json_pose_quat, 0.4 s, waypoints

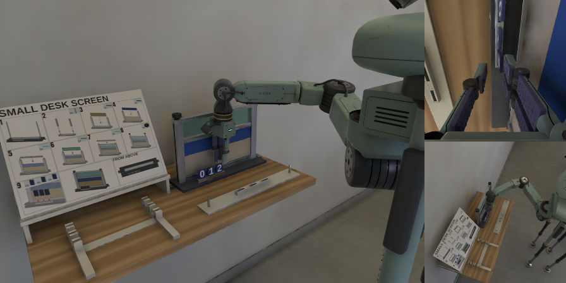R 740 32 885, 7 0 -100, 100 0 7, 24. Base. Camera -51 633 1310, 77 -54 -34, -59 -81 -3
{"arm": {"position": [0.740, 0.032, 0.885], "rotation": [0.025, 0.705, 0.708, 0.027], "gripper": 0.024}, "base": [0.000, 0.000, 0.000]}

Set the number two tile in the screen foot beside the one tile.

{"arm": {"position": [0.674, 0.028, 0.935], "rotation": [0.050, 0.704, 0.707, 0.049], "gripper": 0.074}}
